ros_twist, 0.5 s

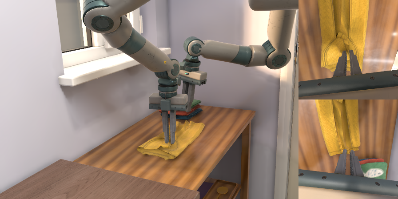R 445 -214 863, 15 1 -99, 97 -20 14, 12. L 411 14 815, 0 0 -100, -98 -20 0, 10. Base. Camera -99 1024 1285, 48 -83 -27, -87 -49 -5

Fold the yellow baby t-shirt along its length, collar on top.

right_twist: {linear: {x: -0.026, y: -0.005, z: -0.001}, angular: {x: 0.09, y: -0.14, z: -0.45}}
right_gripper: {position: 0.015}
left_twist: {linear: {x: 0.006, y: -0.009, z: 0.041}, angular: {x: 0.00, y: 0.00, z: 0.18}}
left_gripper: {position: 0.014}
cmd_vel: {linear: {x: 0.000, y: 0.000}, angular: {z: 0.000}}
